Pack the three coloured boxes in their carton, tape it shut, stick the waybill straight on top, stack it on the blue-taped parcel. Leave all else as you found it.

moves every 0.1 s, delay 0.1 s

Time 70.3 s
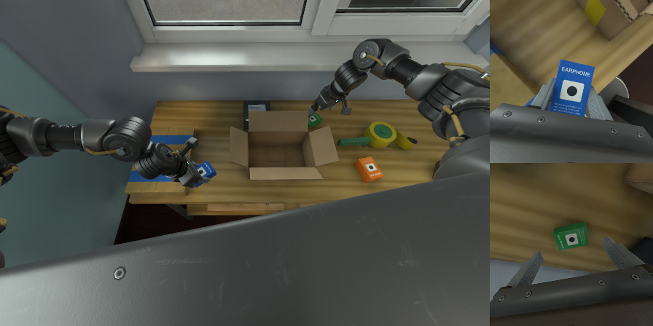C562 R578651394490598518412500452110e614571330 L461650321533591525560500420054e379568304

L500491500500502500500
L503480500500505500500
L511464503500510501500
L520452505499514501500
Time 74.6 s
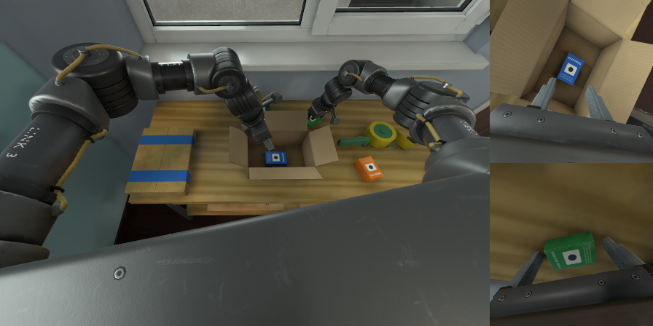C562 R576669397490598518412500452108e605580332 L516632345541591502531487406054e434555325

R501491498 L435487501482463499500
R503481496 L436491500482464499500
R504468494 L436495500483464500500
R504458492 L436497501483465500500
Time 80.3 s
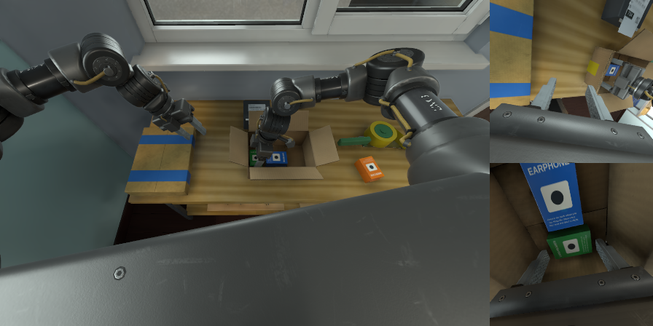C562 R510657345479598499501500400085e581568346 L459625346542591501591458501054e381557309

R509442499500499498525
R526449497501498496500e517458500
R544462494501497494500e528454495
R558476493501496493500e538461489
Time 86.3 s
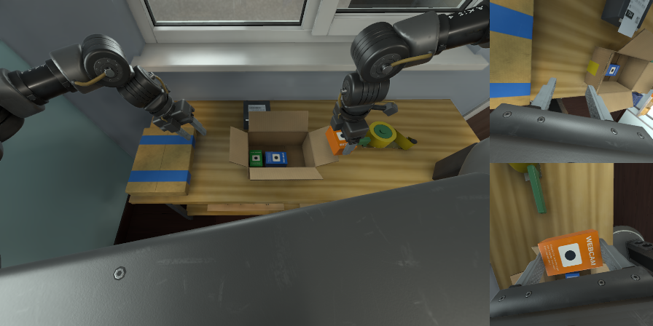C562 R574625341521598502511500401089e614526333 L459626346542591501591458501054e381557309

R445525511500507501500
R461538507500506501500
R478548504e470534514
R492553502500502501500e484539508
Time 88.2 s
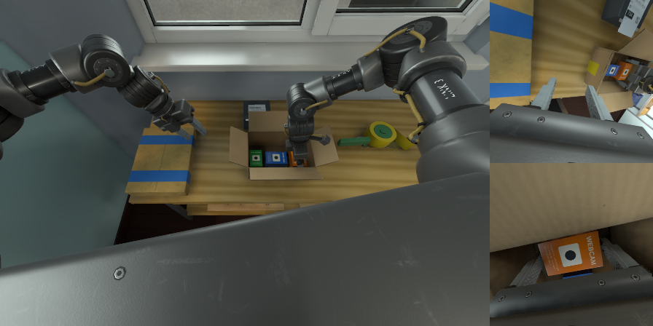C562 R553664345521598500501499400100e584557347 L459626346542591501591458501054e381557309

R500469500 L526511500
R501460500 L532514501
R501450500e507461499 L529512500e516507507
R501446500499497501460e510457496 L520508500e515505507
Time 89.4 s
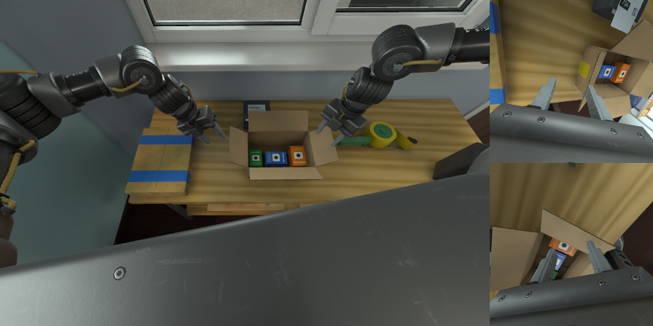C562 R570630346488599500571508430054e628536322 L474632346542591501591458501054e393562314

R534502502510461516500e535510453
R533504503512462516500e530514457
R526505502511470513500e520516469
R517505501508480508500
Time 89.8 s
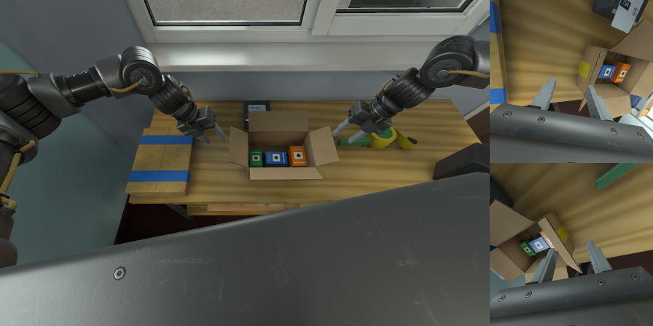C562 R584631347465594500592534481054e644541303 L474632346542591501591458501054e393562314

R508503500505489504500
R502501500
hold
R500500500500500500500
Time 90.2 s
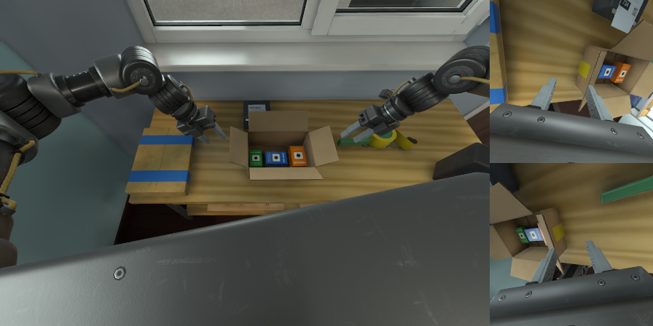C562 R589632347458591500591542501054e647544298 L474632346542591501591458501054e393562314

hold
hold
hold
R499507500 L499508500
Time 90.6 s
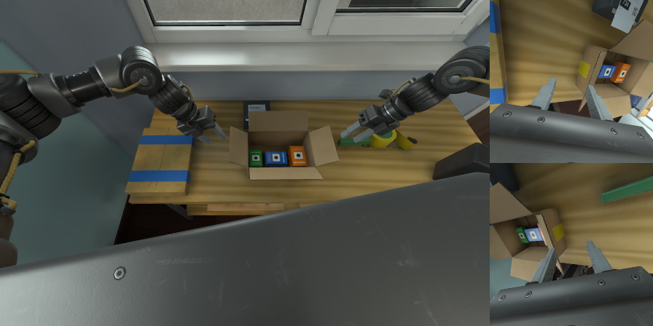C562 R589632348458591500591542501054e646544298 L474632346542591501591458501054e393562314

R499517500 L500517500
R500529500 L500529500
R498534500 L502534501
R489521499 L512522500
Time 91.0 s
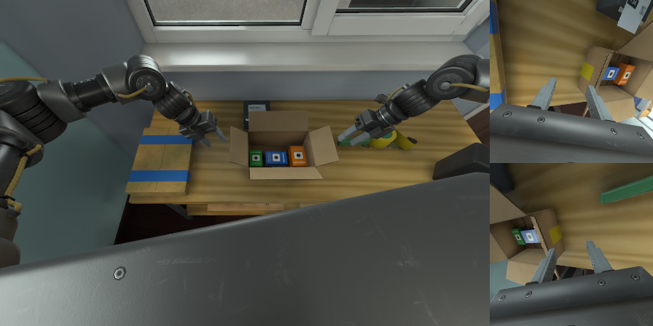C562 R589639348458591500591542501054e646546300 L474639347542591501591458501054e394566314

R479502499 L522502500
R475486500 L525485500
R476479499500500502500 L524479500501500498500
R471483499500500512500 L529483500500500489500
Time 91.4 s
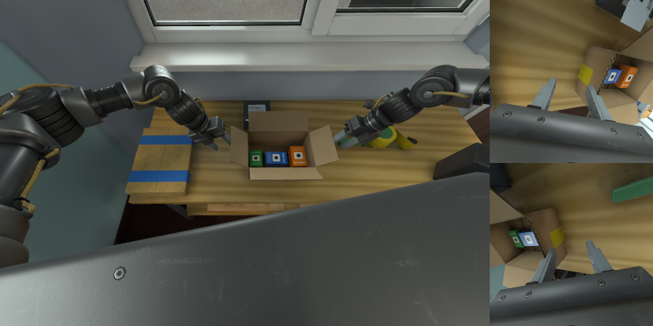C562 R582642347458591500591542501054e643547304 L481642346542591501591458501054e400569316

R465491500500500521500 L534492500500500479500
R464501499500500523500 L535502500500500477500
R465509499500500519500e495513508 L534509500501500481500
R470517500500500511500e490513515 L530517500500500489500
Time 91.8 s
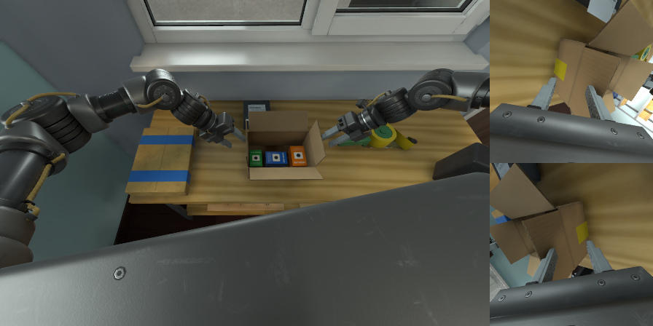C562 R569638347438578500578562501054e643550303 L494638347562578501578438501054e400576314

R476524500500500502500e486511520 L525524500500500498500
R483529500499500485500 L519529500500500514500
R490531500499500471500 L511532500500500529500
R496524500501500469500 L504525500500500531500
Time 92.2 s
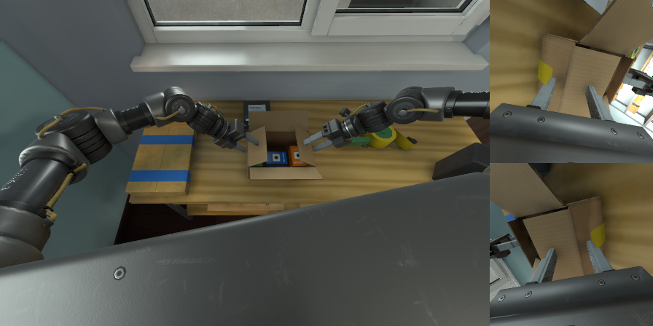C561 R558646348436577499577564501054e638554312 L505646347564577501577436501055e409582315

R498513501501500476500 L502513500500500524500
R500499500501500486500 L499499500500500514500
R500486501500499493500 L498485500
R501471504500500491500 L494467500
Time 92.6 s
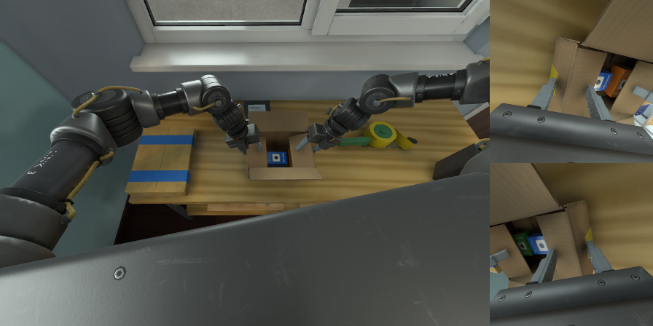C562 R556652347464593500593536501054e627551324 L507652347536593501593464501054e428574321

R498459510500500485540e477464520 L493453497499498501460
R489456518500500478540e450457537 L497452486494488499460
R480460523500500474540e426456545 L502462474488477497460e487482503
R464472523501500480540 L506477465482467495460e485496499
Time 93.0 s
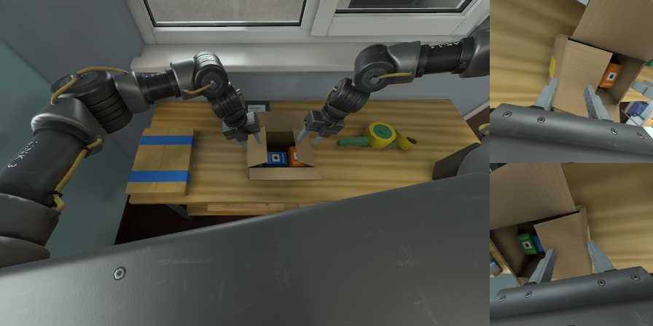C562 R554638351482598500598518501065e617540332 L505636344535594500593465508041e424565323

R453486519501500491531 L509490460480463494500e487506497
R452499516 L512497456479461494500e488515495
R460506513 L514497456479462494500e491519494
R477518510 L513498458479462494500
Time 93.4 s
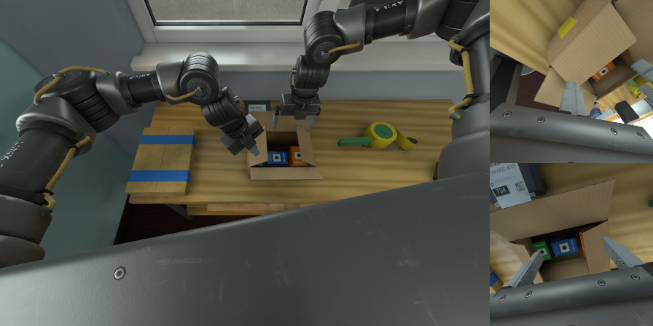C562 R538630359500600500600500501110e590531345 L509629328544590496572468562000e419566322

R491527507500500500500 L512498458479461494500
R499528504 L511498460479461494500
R501524503 L511501463481464495500
R501519501 L508515474487475496500
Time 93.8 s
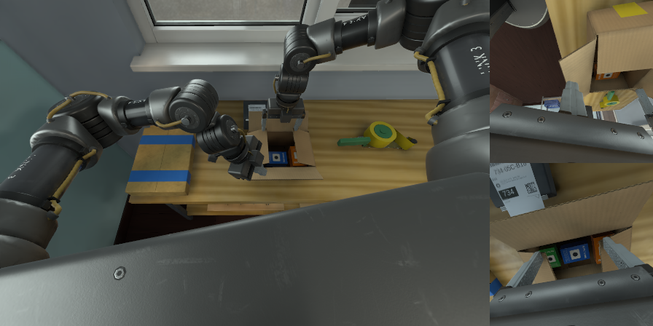C562 R531639363500600500600500501110e581538348 L514628310554584498523488596000e417577319

R501516501 L504529487493487498500
R500510500 L500531496
L499524500
L500513502
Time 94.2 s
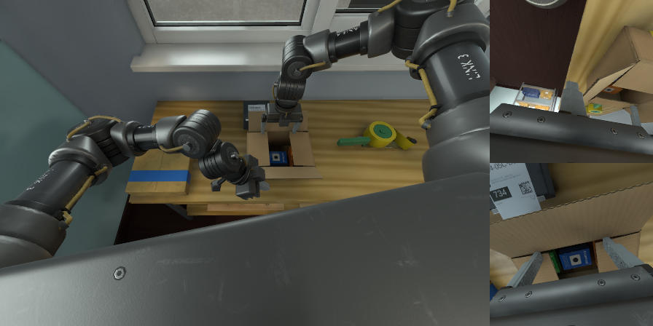C561 R531644364500600501600500501110e580542349 L516637304557582501499500600000e417589314

hold
L500501501
hold
hold
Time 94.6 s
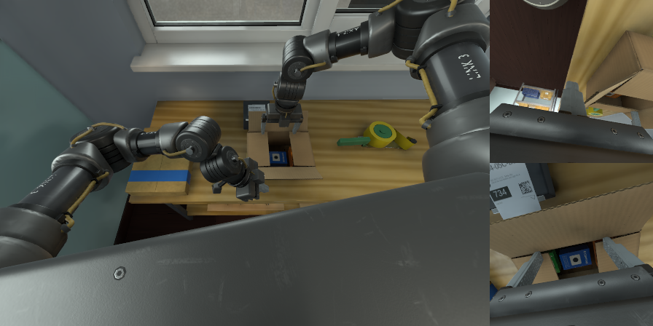C561 R531644363500600501600500501110e580542349 L516640304557582501499500600000e417591312

hold
L500500503
hold
L500500503
hold
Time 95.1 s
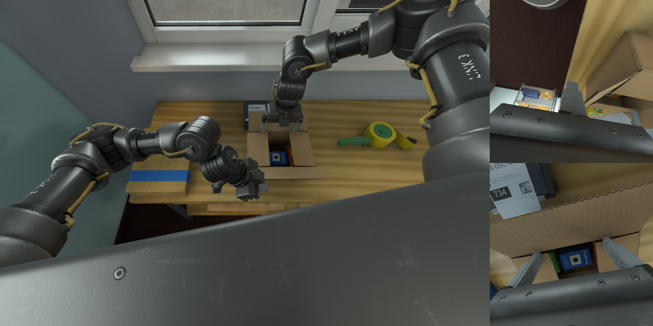C561 R531644363500600501600500501110e580542349 L516640304557582501499500600000e416591312

hold
hold
L500496507
L500490513
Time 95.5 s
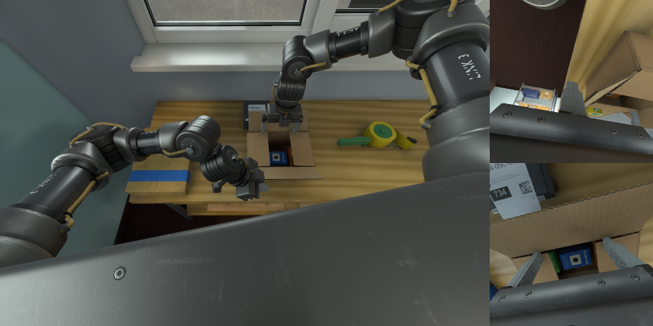C561 R531644364500600501600500501110e580542349 L516640304557582501500500600000e416591313

L500482521
L500476527
L500477533
L500483536
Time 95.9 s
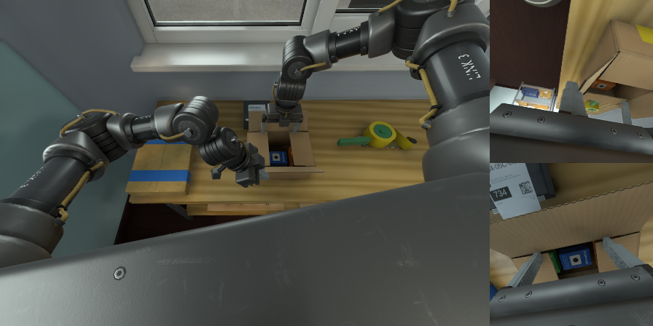C561 R531644364500600501600500501110e581542349 L516632313557582501500500600000e416584316

L499491540
L499499541
L499510539
R500506499 L500519536500499500500
